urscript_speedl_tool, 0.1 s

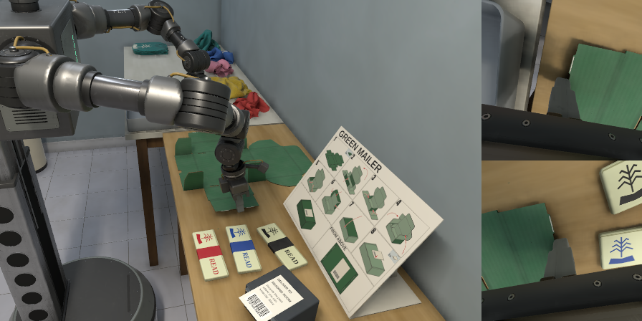R 31 701 879, 18 98 2, 27 -3 -96, 0. L -113 702 1391, 16 98 7, 28 3 -96, 0. Base. Camera 1529, 2 52 85, 100 -5 0

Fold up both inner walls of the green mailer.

speedl(in_tool([0.011, -0.026, -0.063, 0.14, -0.02, 0.03]), a=5) # right
rq_move(254) # right
speedl(in_tool([0.010, 0.026, -0.062, -0.16, -0.01, -0.03]), a=5) # left
rq_move(255) # left
set_base([0.000, 0.000, 0.00])
